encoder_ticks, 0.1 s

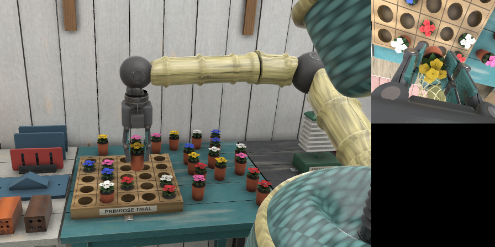R joints 113 34 78 101 109 88 -89, 721 -59 1023, 0 -1 -100, -43 -90 1, 38. Torso joints 543. Base. Camera -78 382 1475, 74 -56 -37, -59 -81 5
3336,2430,2937,3201,3286,3049,1034,38,543,0,0,2048

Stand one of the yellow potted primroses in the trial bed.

3329,2365,2940,3150,3290,3039,1046,35,543,0,0,2048
